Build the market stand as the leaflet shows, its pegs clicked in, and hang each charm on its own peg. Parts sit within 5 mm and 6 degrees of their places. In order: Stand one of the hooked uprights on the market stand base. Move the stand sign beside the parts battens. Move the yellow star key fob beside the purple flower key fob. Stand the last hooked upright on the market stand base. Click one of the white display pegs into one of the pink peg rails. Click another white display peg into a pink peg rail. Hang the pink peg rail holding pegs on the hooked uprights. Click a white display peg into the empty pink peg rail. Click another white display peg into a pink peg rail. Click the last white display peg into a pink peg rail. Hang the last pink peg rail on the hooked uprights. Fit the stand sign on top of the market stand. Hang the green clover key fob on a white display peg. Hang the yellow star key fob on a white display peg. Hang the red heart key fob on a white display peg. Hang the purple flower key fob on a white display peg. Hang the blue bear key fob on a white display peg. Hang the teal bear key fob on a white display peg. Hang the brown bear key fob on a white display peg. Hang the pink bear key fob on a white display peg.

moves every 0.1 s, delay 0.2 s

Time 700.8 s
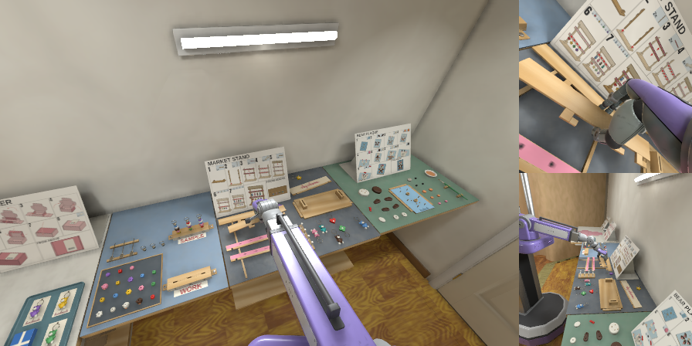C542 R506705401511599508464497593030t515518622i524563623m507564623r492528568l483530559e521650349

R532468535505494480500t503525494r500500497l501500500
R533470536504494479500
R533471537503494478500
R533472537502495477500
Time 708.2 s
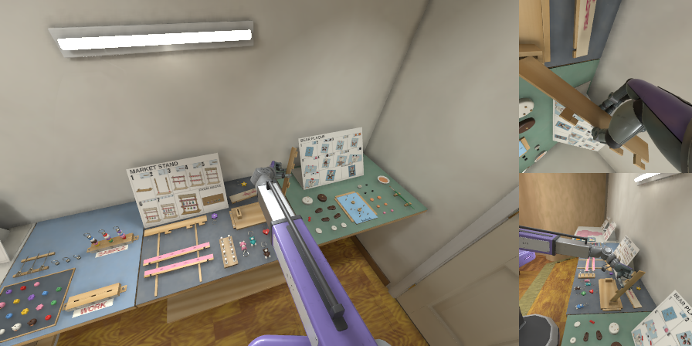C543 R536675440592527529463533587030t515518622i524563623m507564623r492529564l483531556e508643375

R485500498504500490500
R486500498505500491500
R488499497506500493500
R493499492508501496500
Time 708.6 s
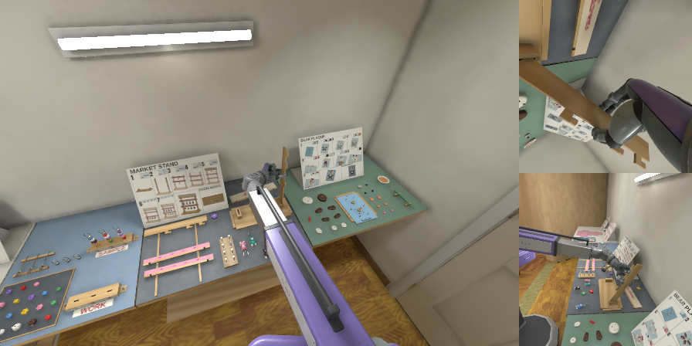C543 R531674439594514530467534588030t515518622i524563623m507564623r492529564l483531556e502647374

R497498487510501499500
R501498484512500501500
R503498483512500502500
R503500483511500502500
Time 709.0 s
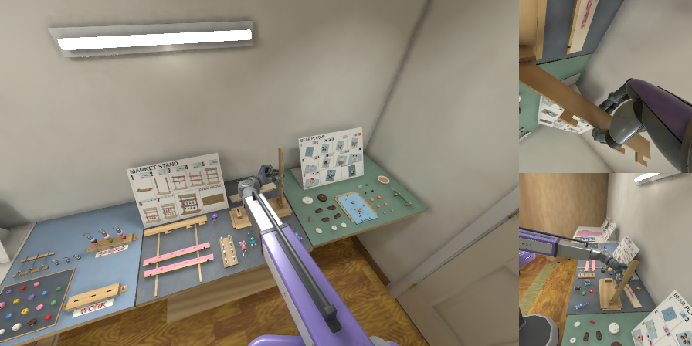C543 R528673436595506530469525592030t514518622i524563623m507564623r492529564l483531556e498652371

R503500484511500502500
R502500487509500501500
R502501490507500501500
R501501494
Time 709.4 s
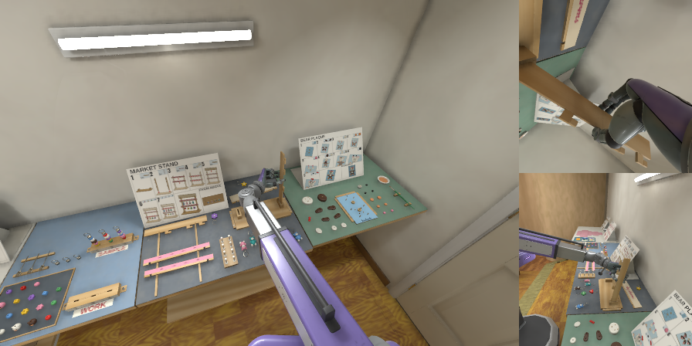C543 R529673430595504531469510594030t514518622i524563623m507564623r492529564l483531556e499656363

hold
hold
R501500499
hold
hold
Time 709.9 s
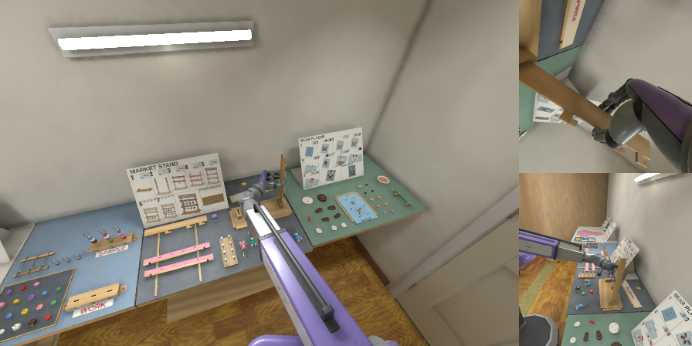C543 R529673428595503531469506595030t514518622i524563623m507564623r492529564l483531556e499658360

R501502498501501501500
R502504496502501501500
R502505494502500501500
R502506494502499500500t504525493
R502507494503500501500
R503508494
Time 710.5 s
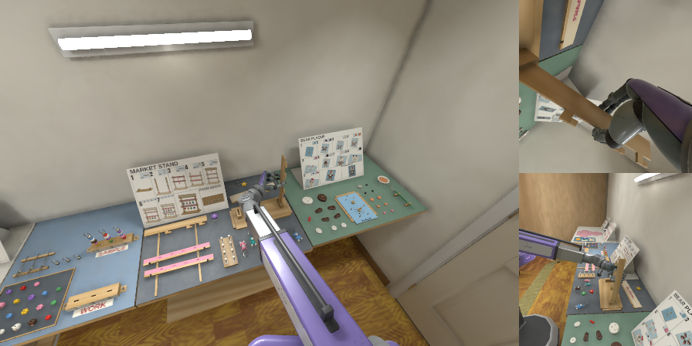C543 R530674427595503531469504595030t514518622i524563623m507564623r492529564l483531556e500659360

R502508494502500501500
R502506496
R501505497
R501504498
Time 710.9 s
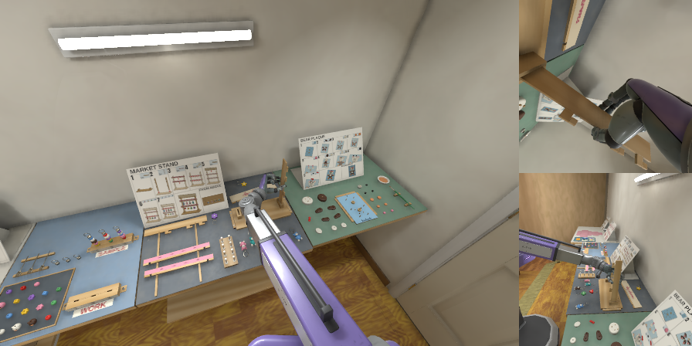C543 R530676425595503531469501595030t516518622i524563623m507564623r492529564l483531556e500662358

hold
hold
hold
R501503500
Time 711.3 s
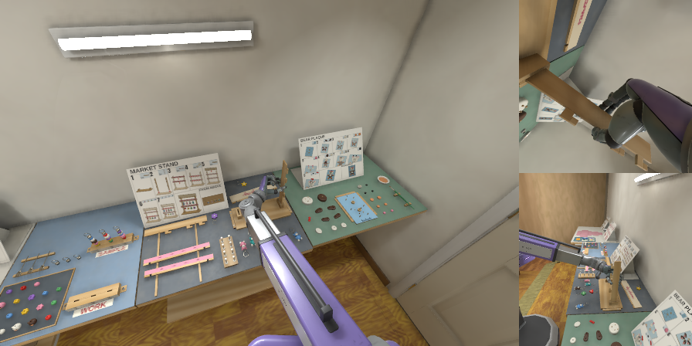C543 R530678425595502531469500595030t515518622i524563623m506564623r492529564l483531556e500663357

hold
R501504499
hold
R501504499
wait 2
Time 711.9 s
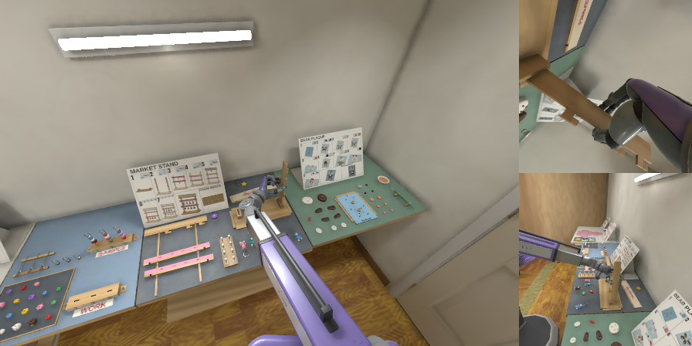C543 R530678425595502531469500595030t514518622i524563623m506564623r492529564l483531556e500663358

hold
R500504499t506525493
R500505499
hold
R501505499
Rt508525493
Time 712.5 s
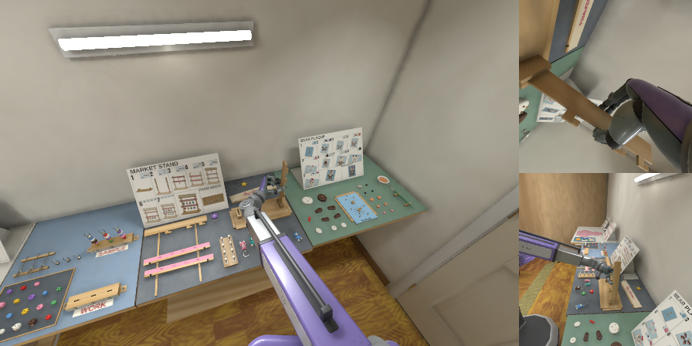C543 R530679425595502531469500595030t513518622i524563623m506564623r492529564l483531556e500664358

hold
hold
Rt504513498i500494499m499494498r500500499
Rt499500500i500501500m500501500r500500501l501500500
Rt499500500r499500500l499500500
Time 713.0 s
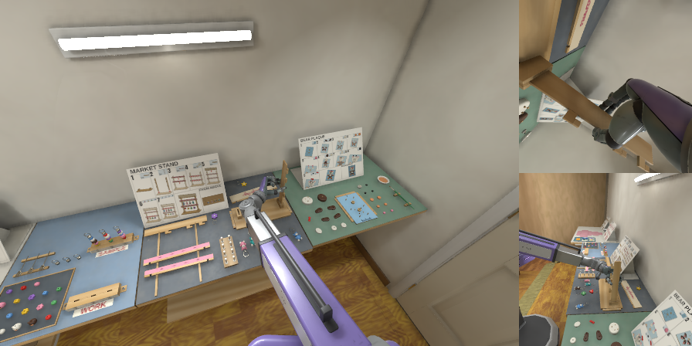C543 R530679425595502531469500595031t514518622i524563623m506564623r493529564l483531556e500664358

Rt500500499r500500499l499500500
Rt501500500i500501500m500501500r500500499l500500501
Rt501499500i500501500l501500500
Rt501496500i500506500m500505500r500500501l501500501
Rt501495500i500513500m500512500r499501507l500499505
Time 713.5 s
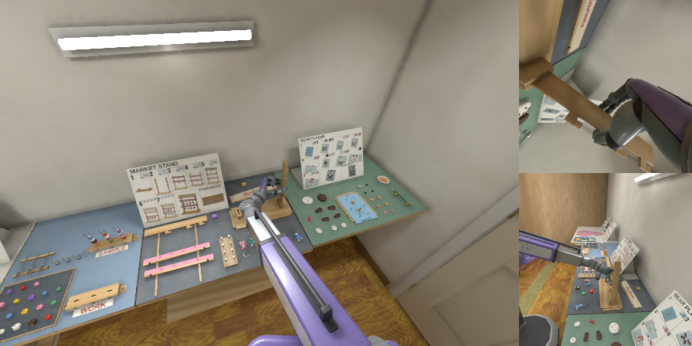C543 R530680425595503531469500595035t513515622i524565623m506566623r493529564l483531557e500664357

Rt501494500i500514500m500514500r499501506l500500509
Rt501495500i500512499m500512500l500500506
Rt501498500r500501503l499502506
Rt501501500r500501503l500502507
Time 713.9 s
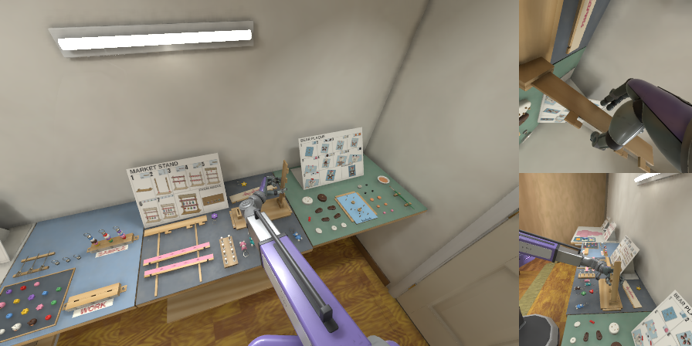C543 R530680425595503531469500595054t514510622i524579624m506578623r492530571l483530562e500664357

Rt501502500r500501503
Rt500503500r499501503
R498500498r499500502l500501502
R495500497r500500502l500501502
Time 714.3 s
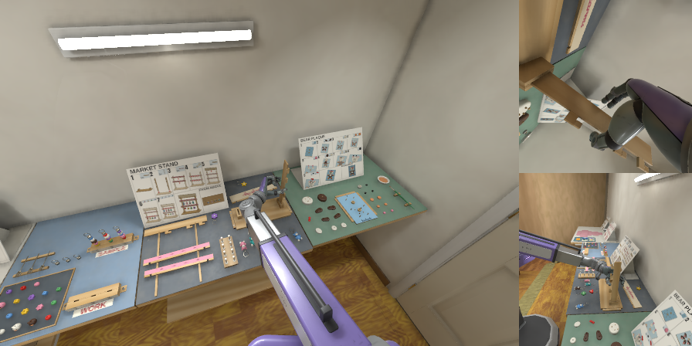C543 R530680425595503531469500595058t515510622i524583623m506583623r492531576l482532569e500664357

R489500495r500500501
R483500493
R481500493
R485500494
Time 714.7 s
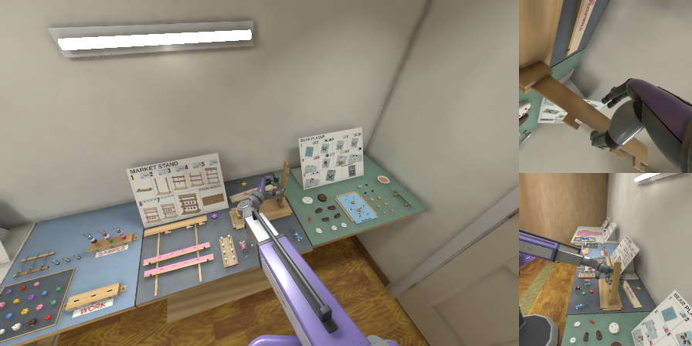C543 R527679424595503531469500595056t515512622i524583623m506583623r491531578l482532570e498664357

R492500496
hold
hold
hold
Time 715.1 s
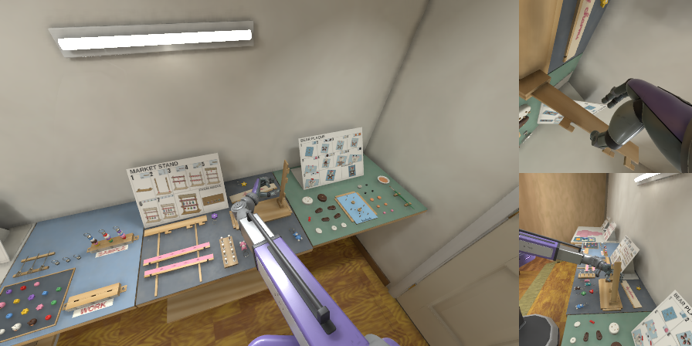C543 R522679422595503531469500595056t515512622i524583623m506583623r491531578l482532570e493664355

hold
Rt500498500i499503500m500496499
Rt500491501i497510499m499485496
Rt500484500i494516497m499469483
Rt500482499i494516496m500462470
Rt500487499i495511497m500471471
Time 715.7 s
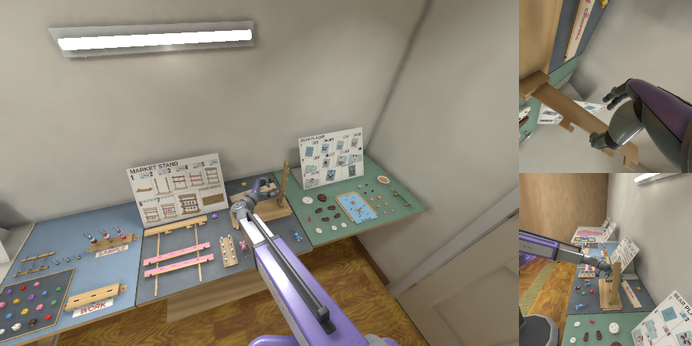C543 R522679422595503531469500595060t515506623i522590622m506572620r491531578l482532570e493664355

Rm501486483
Rm501495492
Rm500498496
R500500499t501501500i500498501m500499497
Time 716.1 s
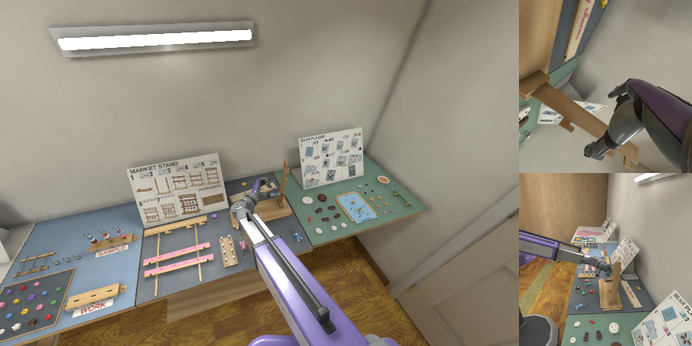C543 R522679422595503531469500595065t515491622i516604618m506538590r491531578l482532570e493664355

R499500501498500503500t501505500i500495502
R496500504496501507500t500508500i499492502
R492501509491501515500t500510500i500491503
R487503513487501522500t500510499i500491501
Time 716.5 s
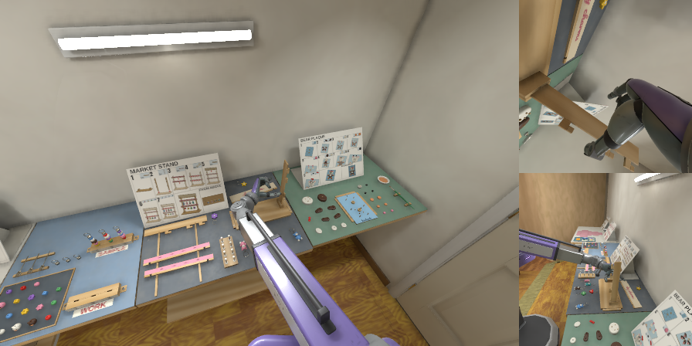C543 R521679423595505531469501595060t515494622i516600620m506536587r491531578l482532570e493664355

R484506518484500529500t500511493i500491496
R481510521483499533500i500493493
R481514523483497536500t500502497i500496493
R481518523484497537500t500501496
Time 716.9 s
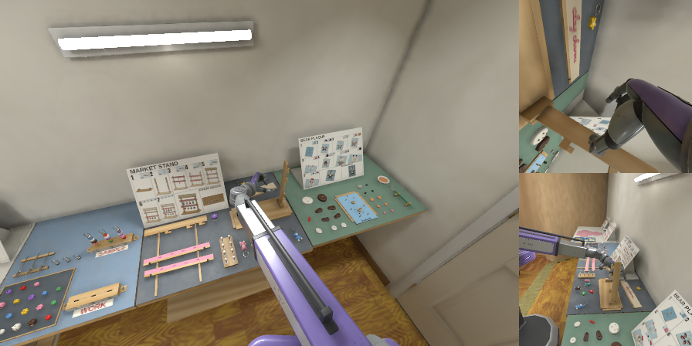C543 R516683429589539526469508595040t515507618i515588619m506536587r491531578l482532570e491652362

R482523523486497538500t500505498i500496501m500500499r500500499l501500500
R482527523487498538500t499501497i499500499m501500500
R483530523488499539500i500500499m500500501
R483532521489500538500m500500501
